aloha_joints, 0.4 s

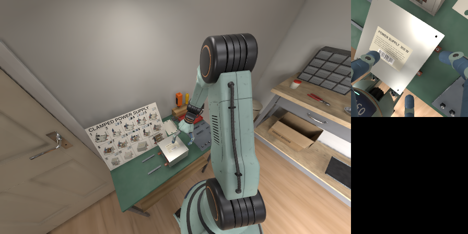R joints 27 29 123 33 38 35, 356 -98 121, -1 34 -94, 0 -94 -34, 102, tips 0 -59 147, 51 30 147, -51 29 147. Torso joints 317. Base. Camera 35 165 769, 56 -39 -73, -57 -82 0
[0.466, 0.509, 2.148, 0.569, 0.669, 0.608, 0.72, 0.000, -0.059, 0.147, 0.051, 0.030, 0.147, -0.051, 0.029, 0.147, 0.317, 0.000, 0.000, 0.000]

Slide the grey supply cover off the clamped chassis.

[0.467, 0.533, 2.145, 0.592, 0.654, 0.582, 0.72, 0.000, -0.059, 0.147, 0.051, 0.030, 0.147, -0.051, 0.030, 0.147, 0.317, 0.000, 0.000, 0.000]
